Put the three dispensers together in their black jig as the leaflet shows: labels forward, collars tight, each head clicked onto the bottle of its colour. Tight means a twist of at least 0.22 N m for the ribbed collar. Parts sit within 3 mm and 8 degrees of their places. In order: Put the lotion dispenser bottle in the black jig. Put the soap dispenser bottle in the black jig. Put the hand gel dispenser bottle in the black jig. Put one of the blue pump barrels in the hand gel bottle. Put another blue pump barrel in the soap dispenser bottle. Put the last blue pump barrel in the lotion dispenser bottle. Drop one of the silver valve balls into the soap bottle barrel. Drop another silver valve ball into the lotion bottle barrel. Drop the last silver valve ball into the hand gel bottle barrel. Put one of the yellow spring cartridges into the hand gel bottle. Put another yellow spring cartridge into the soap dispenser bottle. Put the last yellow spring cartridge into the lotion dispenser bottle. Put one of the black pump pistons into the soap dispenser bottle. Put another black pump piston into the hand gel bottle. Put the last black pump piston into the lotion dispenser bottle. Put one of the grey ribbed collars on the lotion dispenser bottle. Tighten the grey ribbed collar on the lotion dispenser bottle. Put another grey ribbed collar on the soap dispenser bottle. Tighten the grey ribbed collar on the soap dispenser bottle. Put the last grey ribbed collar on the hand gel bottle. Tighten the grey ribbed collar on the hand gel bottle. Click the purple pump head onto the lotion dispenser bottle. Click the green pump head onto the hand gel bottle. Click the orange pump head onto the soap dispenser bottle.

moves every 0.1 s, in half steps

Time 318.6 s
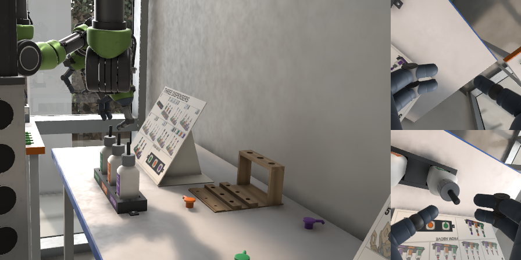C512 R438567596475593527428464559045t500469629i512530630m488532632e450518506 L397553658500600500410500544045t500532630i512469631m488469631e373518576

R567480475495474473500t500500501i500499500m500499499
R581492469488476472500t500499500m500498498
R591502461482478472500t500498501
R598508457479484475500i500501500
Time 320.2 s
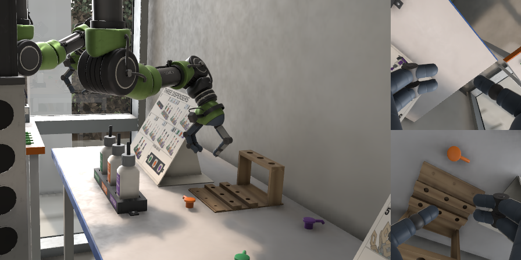C512 R509579562498600500418499557044t500469630i512530630m488530630e451518499 L397553657500600500410500544045t500532630i512469631m488469631e373518576

R617538434501514499500
R616538431501514499500
R615538432503514497500
R614540431500512497500
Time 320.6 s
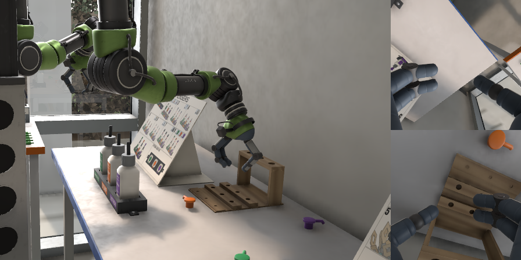C512 R531586549498600500424498564044t500469630i512530630m488530630e455518503 L397553657500600500410500544045t500532630i512469631m488469631e373518576

R612540432500512497500
R611540434500512497500
R608538434500512497500
R604538436500510497500
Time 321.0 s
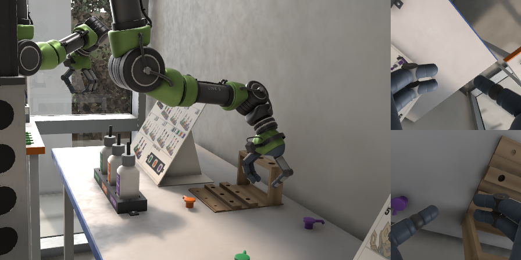C512 R550593538498600500428499569044t500469630i512530630m488530630e464517507 L397553657500600500410500544045t500532630i512469631m488469631e373518576

R598538439500510497500
R593536442501508499500
R586534446501508499500
R576530451
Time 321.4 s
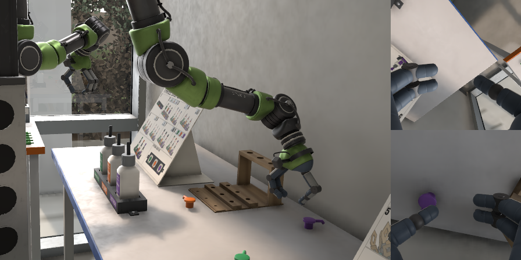C512 R564599529498600500431499572044t500469630i512530630m488530630e478513510 L397553657500600500410500544045t500532630i512469631m488469631e373518576

R568528457500506497500
R553526464
R540522472501504499500
R522514482
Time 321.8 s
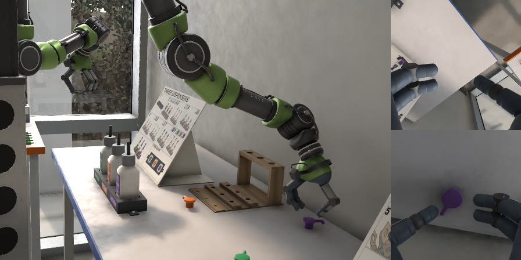C512 R575604523499600501433499574044t500469630i512530630m488530630e490508512 L397553657500600500410500544045t500532630i512469631m488469631e373518576

hold
hold
R499498499
hold
hold
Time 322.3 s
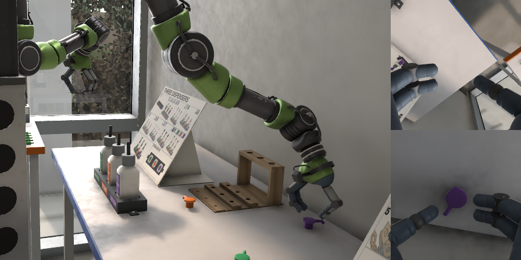C512 R576605522499600501433499574044t500469630i512530630m488530630e492507512 L397553657500600500410500544045t500532630i512469631m488469631e373518576

hold
hold
R499498501
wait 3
R493504496500498497500
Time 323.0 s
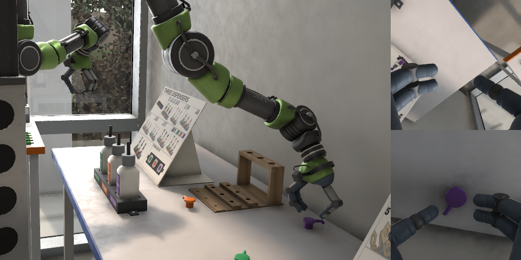C512 R576605522499600501433499574044t500469630i512530630m488530630e492507512 L397553657500600500410500544045t500532630i512469631m488469631e373518576

R488510492498496496500
R488516492
R491518495499496499500
R497518497
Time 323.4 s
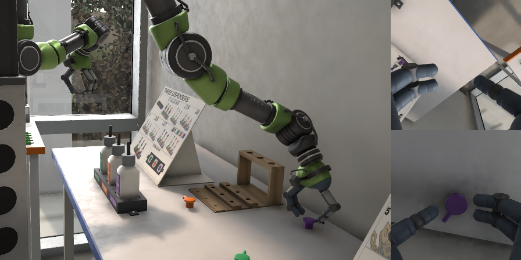C512 R575608521501600500431500573044t500469630i512530630m488530630e491508511 L397553657500600500410500544045t500532630i512469631m488469631e373518576

R499516499t500504500i500496500m500496500
R500512500t500505500i500495500m500495500
R499508499t500505500m500495500
Rt500505500i500495500m500495500
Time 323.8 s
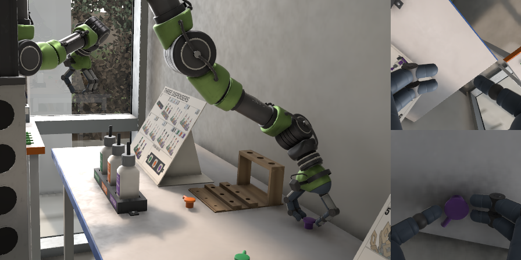C512 R575610521501600500431500573034t500474629i512525630m488525630e493507512 L397553657500600500410500544045t500532630i512469631m488469631e373518576

Rt500505500i500495500m500495500
Rt500505500i500495500m500495500
Rt500505500i500495500m500495500
Rt500501500i500495500m500500501
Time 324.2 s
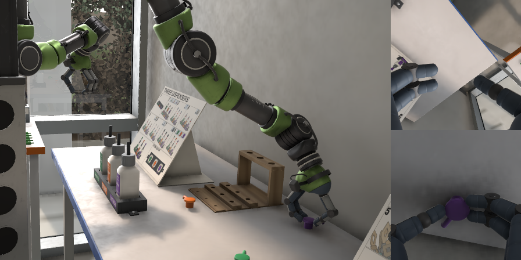C512 R575610521501600500431500573025t500479630i512520630m488521631e493507512 L397553657500600500410500544045t500532630i512469631m488469631e373518576

Ri500500501m500499500
Rt500507496i500496498m500495497
Rt500514492i500492496m500490495
R499492499
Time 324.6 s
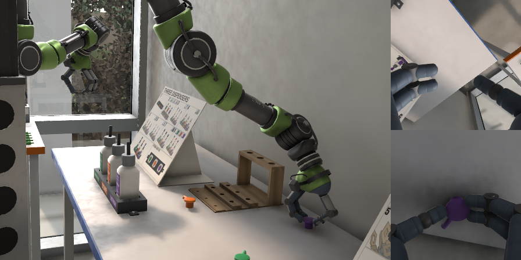C512 R575610521501600500431500573022t500481628i512519630m488520630e493507512 L397553657500600500410500544045t500532630i512469631m488469631e373518576

R500480500t500511494i500491496m500490496
R485470502500510500500t500510495
R461464510500528503500
R430462517499548504500
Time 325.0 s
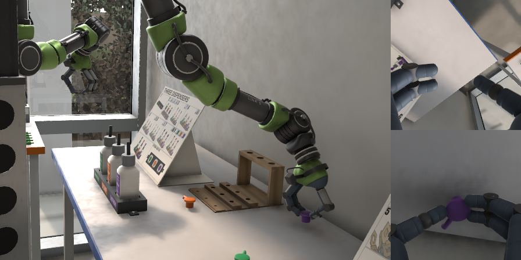C512 R573607522500600500436500576022t500481628i512519630m488520630e489509511 L397553657500600500410500544045t500532630i512469631m488469631e373518576

R405460523500562506500t500512494i500490495m500488495
R385460527502572504500t500513493i500489494m500487494
R374460527503578503500t500515492i500488494m500486494
R368462524503580500500
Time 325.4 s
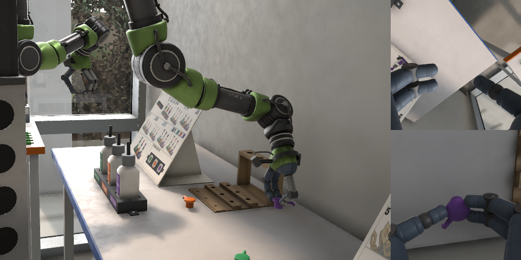C512 R553599527499600502476498597021t500481628i512519630m488520630e476514510 L397553657500600500410500544045t500532630i512469631m488469631e373518576

R365464522507580498500
R362466519510578495500t500514492
R362466516514578494500
R360468512518576489500
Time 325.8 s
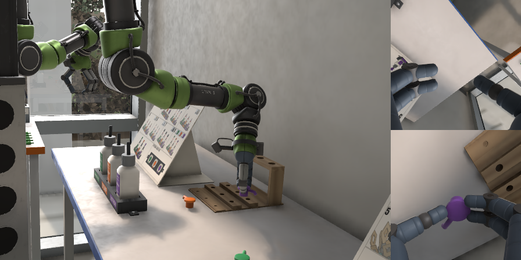C512 R533594530504600506515494599021t500481628i512519630m488520630e459518503 L397553657500600500410500544045t500532630i512469631m488469631e373518576

R360468509521576487500
R360466506524574486500
R361462505525574488500
R363456503524576489500
